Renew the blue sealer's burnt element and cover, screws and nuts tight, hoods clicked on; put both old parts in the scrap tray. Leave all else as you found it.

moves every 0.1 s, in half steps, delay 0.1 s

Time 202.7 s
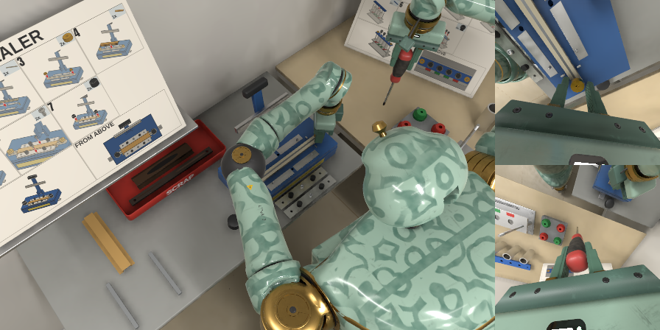C561 R594710436500600500404500530029e661674418 L551762419500600500495500600032e502709366

L501498498500376500500
L498500499500384500500
L498500499500426500500
L501500498500472500500
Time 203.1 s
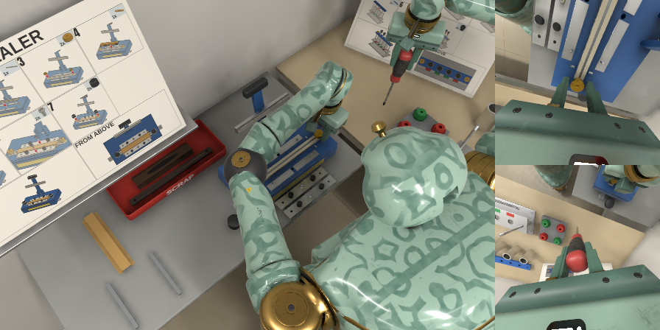C561 R594710436500600500404500530029e661674418 L551762419500600500422500563032e503714366

hold
hold
L500498500500500500468
hold
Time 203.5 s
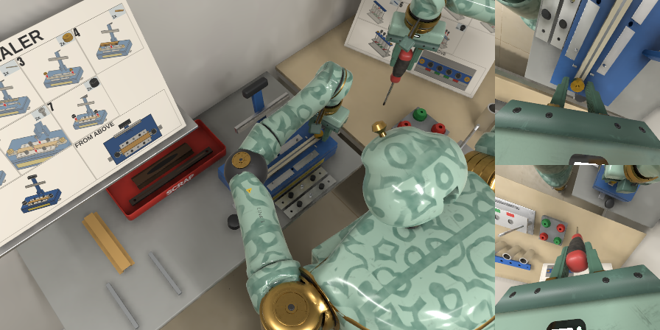C561 R594710436500600500404500530029e661674418 L551762419500600500419500558032e503715366

hold
hold
L498498499500510500500
L498498499500550500500
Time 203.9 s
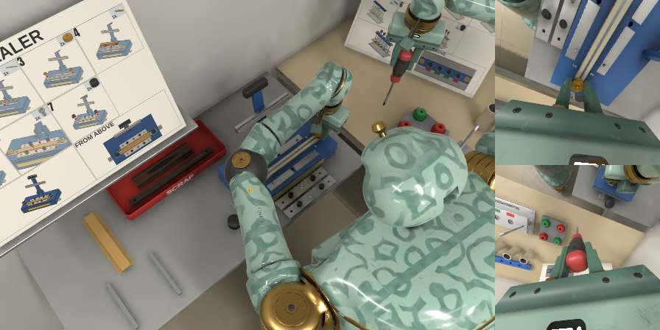C561 R594710436500600500404500530029e661674418 L551762419500600499419500559022e503715366

L498498499500596500500
L498498499500618500500
L498500499500624500500
L500498500500624500500e498482499
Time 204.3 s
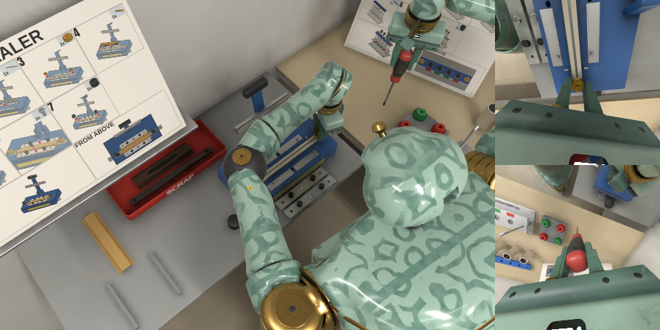C561 R594710436500600500404500530029e661674418 L551762419500600500473500596022e502711366

L500498500500624500500
L500498500502624501500
L498498499502624501500
L498500499500624500500
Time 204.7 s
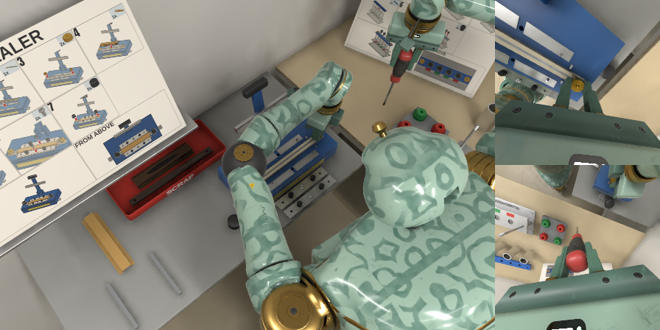C561 R594710436500600500404500530029e661674418 L551762419500600500559500581022e502707366

L500500500500624500500
L500500500502624501500
L500498500502624501500e500488500
L500498500502624501500
